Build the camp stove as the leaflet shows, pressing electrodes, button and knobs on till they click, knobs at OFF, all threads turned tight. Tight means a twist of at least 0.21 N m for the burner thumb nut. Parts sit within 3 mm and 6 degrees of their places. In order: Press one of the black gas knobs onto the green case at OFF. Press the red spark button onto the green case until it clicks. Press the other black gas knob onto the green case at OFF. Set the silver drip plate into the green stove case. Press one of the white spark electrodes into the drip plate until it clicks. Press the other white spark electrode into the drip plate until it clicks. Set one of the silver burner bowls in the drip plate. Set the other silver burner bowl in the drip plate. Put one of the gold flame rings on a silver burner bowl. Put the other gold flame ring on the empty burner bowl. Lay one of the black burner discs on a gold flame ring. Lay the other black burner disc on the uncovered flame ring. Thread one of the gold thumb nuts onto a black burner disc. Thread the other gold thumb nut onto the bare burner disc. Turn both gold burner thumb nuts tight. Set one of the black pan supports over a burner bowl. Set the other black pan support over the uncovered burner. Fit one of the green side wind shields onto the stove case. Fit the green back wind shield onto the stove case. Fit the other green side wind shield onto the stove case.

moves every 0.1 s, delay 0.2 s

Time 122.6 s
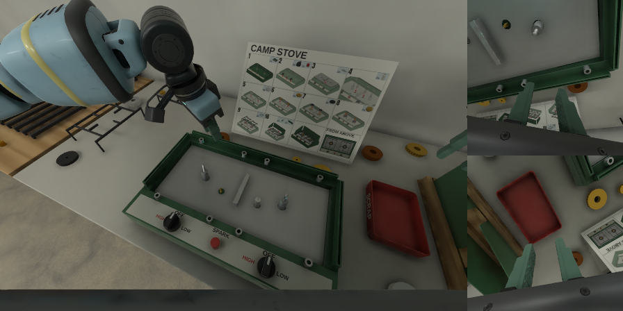C549 R605566308491599505429489570030e642538242 L485575337521597515441500581032e403532299 E500549

R561492505497531497500
R561492505497531497500
R562492505497532497500e499496507
R561493506498532496500e498493510 Le499499500
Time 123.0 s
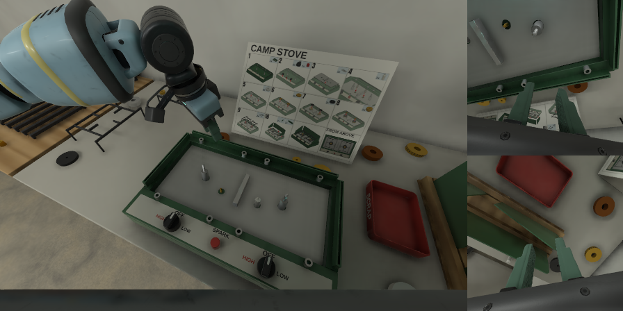C549 R632563310495600503469496595030e643539238 L485575337521597515441500581032e403532299 E500549

R559492506499530495500
R551493505499526496500
R537495504499520497500
R522497503500512497500
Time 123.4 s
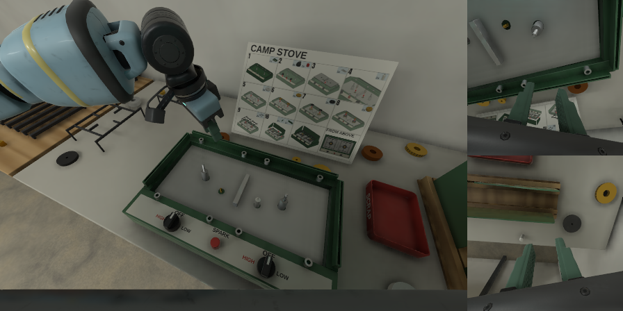C549 R658560311500600500515500599030e642537242 L485576337520597515441500581032e403532299 E500549

R509498503
hold
hold
hold
